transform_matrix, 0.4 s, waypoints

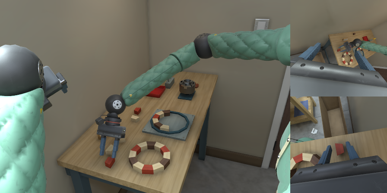R 765 10 879, -11 56 -82, 98 20 0, 46. L 711 257 1270, 57 -49 -66, -39 -87 31, 110. Base. Camera 227 547 1539, 47 -75 -47, -86 -51 -5
right matrix: -0.160 0.980 -0.115 0.765 0.803 0.197 0.562 0.010 0.574 -0.002 -0.819 0.879; gripper: 0.046
left matrix: 0.726 -0.386 0.569 0.711 -0.078 -0.869 -0.489 0.257 0.683 0.311 -0.661 1.270; gripper: 0.110
base: 0.000 0.000 0.000

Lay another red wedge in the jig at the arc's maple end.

right matrix: -0.160 0.980 -0.115 0.764 0.803 0.197 0.562 0.006 0.574 -0.002 -0.819 0.855
left matrix: 0.726 -0.386 0.569 0.711 -0.079 -0.869 -0.489 0.257 0.683 0.310 -0.662 1.270
base: 0.000 0.000 -0.001
